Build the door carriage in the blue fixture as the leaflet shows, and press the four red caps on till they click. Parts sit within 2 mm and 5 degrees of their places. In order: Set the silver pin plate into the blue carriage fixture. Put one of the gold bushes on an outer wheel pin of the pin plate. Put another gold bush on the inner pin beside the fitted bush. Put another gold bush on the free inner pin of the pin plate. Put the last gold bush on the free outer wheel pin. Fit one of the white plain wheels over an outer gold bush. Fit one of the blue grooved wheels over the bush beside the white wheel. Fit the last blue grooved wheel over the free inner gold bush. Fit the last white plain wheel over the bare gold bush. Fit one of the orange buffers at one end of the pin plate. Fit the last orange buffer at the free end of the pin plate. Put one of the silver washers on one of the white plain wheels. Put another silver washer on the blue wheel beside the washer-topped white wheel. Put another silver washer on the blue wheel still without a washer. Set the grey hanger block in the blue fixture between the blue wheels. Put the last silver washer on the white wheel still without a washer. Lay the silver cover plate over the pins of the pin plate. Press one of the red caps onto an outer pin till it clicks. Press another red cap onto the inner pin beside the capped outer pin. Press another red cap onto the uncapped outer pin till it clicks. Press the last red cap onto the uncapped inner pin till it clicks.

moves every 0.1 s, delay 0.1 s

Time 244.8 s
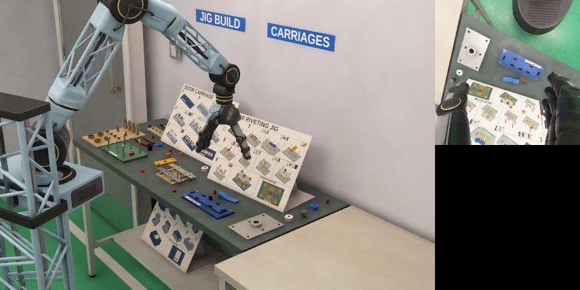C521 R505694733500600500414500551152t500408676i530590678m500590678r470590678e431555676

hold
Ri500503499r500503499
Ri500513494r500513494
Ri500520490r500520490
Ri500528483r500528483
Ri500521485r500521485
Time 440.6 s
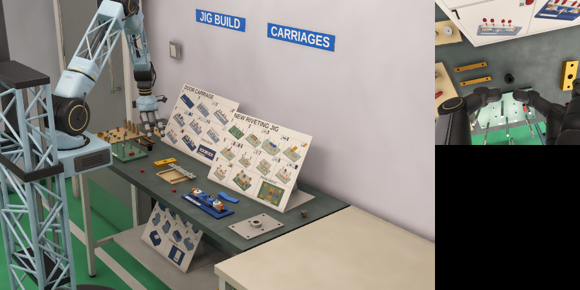C521 R414731892504600495547494412019t500478658i530625657m500520660r470624657e406574815

R471500564501483500500
R473500565501482500500
R476502566501481500500e495536533
R481505566501480500500e499541532
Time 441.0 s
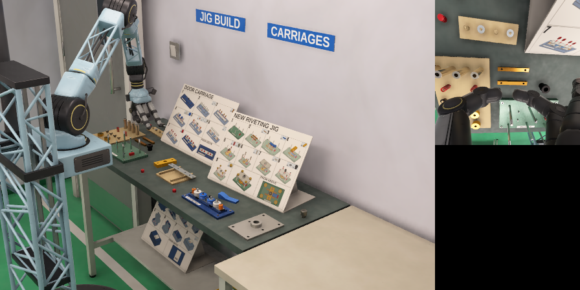C521 R403731920504600496569494428019t500478658i530625657m500520660r470624657e403588829

R493508562502479501500
R503510555502479501500
R515513542502482502500
R523514529502485502500
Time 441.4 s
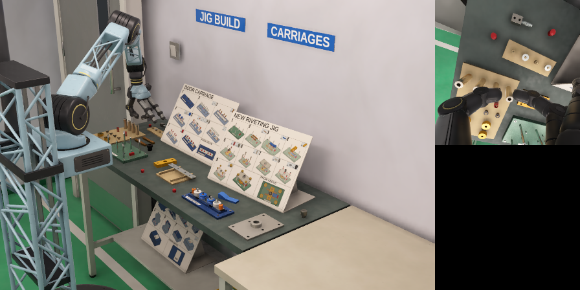C521 R405736941503600498587497451019t500478658i530625657m500520660r470624657e405607841

R532514514502489502500
R535513503502491502500
R533514496501494502500
R527514494501496501500e521510494
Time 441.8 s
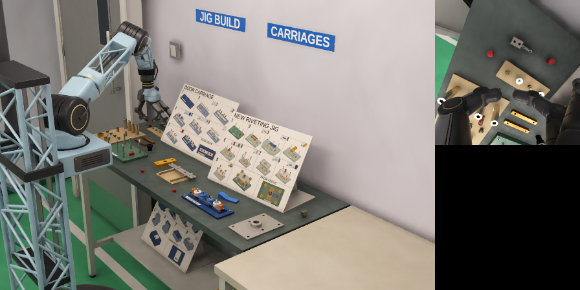C521 R418742943500600499592500461019t500478658i530625657m500520660r470624657e413616842

R516514495
R507512498
R500507499
R500503500
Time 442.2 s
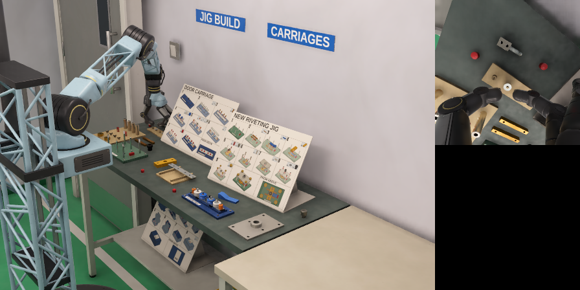C521 R420746942500600500593500462019t500478658i530625657m500520660r470624657e417619841

hold
hold
R499505500
R499509500
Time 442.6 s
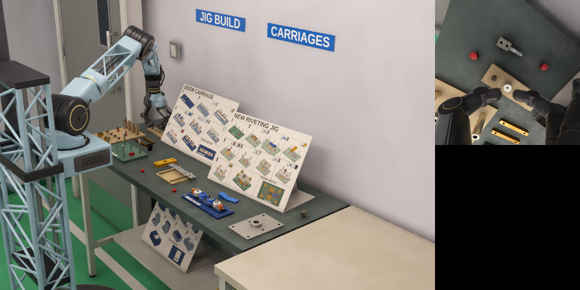C521 R421747942500600500593500462019t500478658i530625657m500520660r470624657e416619841

R500510499
R500506500
hold
R500500500
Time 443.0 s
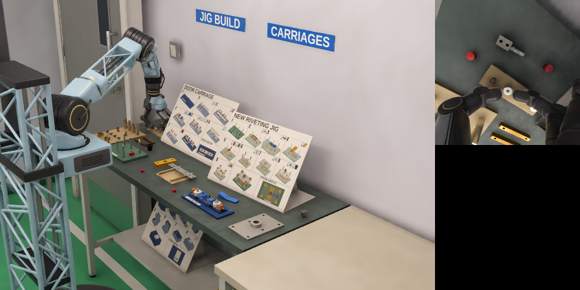C521 R420750942500600500593500462019t500478658i530625657m500520660r470624657e416621842

hold
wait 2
Rt500502500m500498500
Rt500505500m500495500
Rt500505500
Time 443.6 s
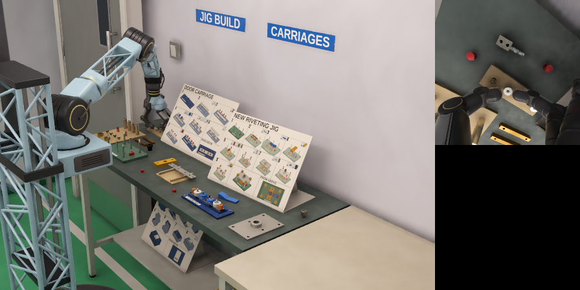C521 R420750942500600500593500462015t500479658i530625657m500518660r470624657e416621842

Rt500505500m500495500
Rt500504500m500495500
Rt500499499m500499499
Rt500500498i500498502m500496497r500499501
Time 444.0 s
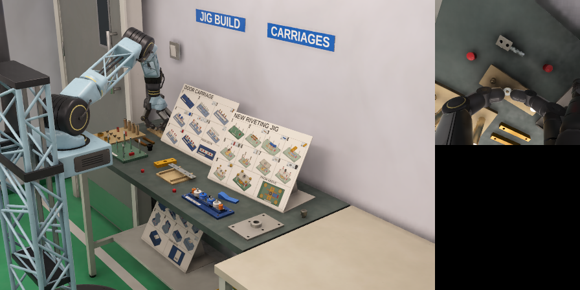C521 R420750942500600500593500462009t500482658i530624657m500515661r470624657e416621842

Rt500502497i500493506m500494496r500493506
Rt500504497i500493506m500493496
Ri500492506r500492506
Rt500505498i500492506m500493497r500492506
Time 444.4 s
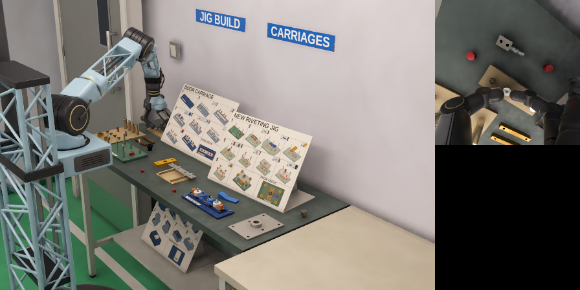C521 R420750942500600500593500462009t500482658i530616664m500514660r470616664e416621842

Ri500492506r500492506
Ri500492505r500492505
R500499500i500492505r500492505
R500493500i500492505r500492505
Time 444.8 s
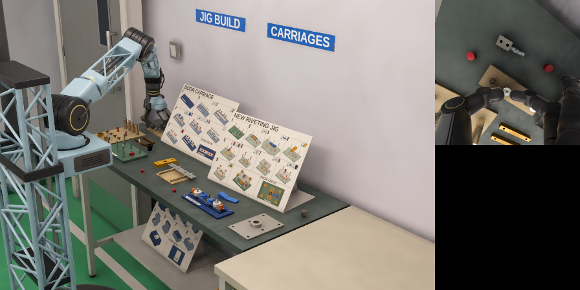C521 R420750942500600500593500462009t500482658i530606670m500514660r470606670e416621842

R500485500i500492505m500492496r500492505
R496480501i500492504r500493504
R490480503500501500500
R478480505499503499500
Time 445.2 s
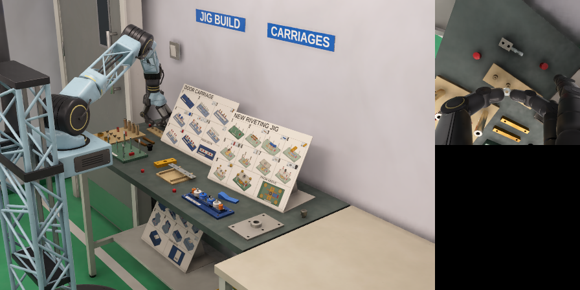C521 R419743943500600500592500462009t500482658i530598675m500514660r470599675e415617841

R468480505499505498500i500497501r500498500
R465482499499508498500
R470485488499511498500i500498501r500498501e483477496
R478485472499516498500r500498501e489466487
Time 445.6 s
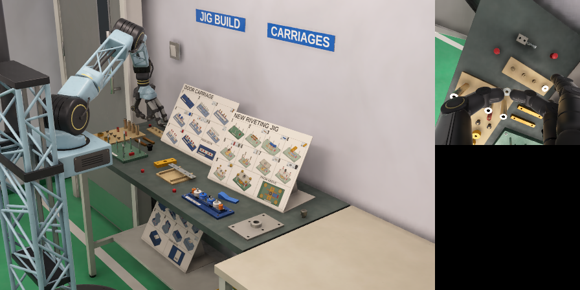C521 R406735942503600499587497451009t500482658i530595676m500514660r470597675e406609841

R485486456500520498500
R496489443500522499500
R508493434499522500500
R520497432499521500500
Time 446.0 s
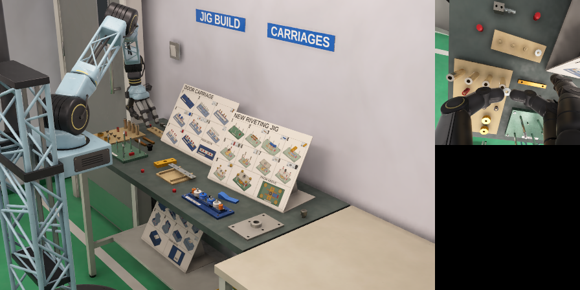C521 R404731916505600498566495425009t500482658i530595676m500514660r470595676e403589830

R526499432499520500500e509465465
R528500433499519501500
R530501433499518501500
R530501434500518501500
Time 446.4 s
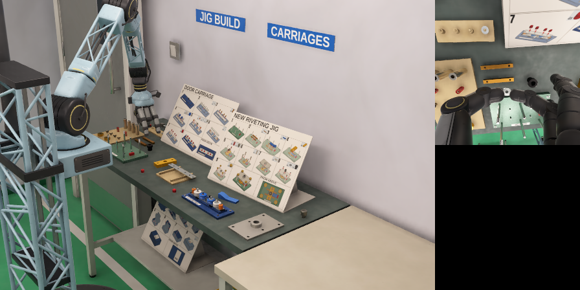C521 R416731888503600497542496410009t500482658i530595676m500514660r470595676e406575816

R530501434500518501500e501476472
R532502434499518501500
R531502435499517500500e498481477
R531502435499517500500e501484477
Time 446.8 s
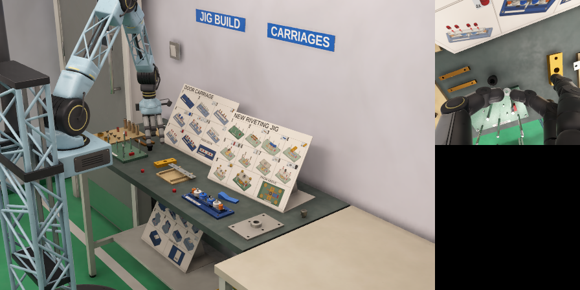C521 R427731864502600497520497402009t500482658i530595676m500514660r470595676e406565804

R531501435500517500500
R532502435500518500500
R532502435500518501500
R532502436500517500500
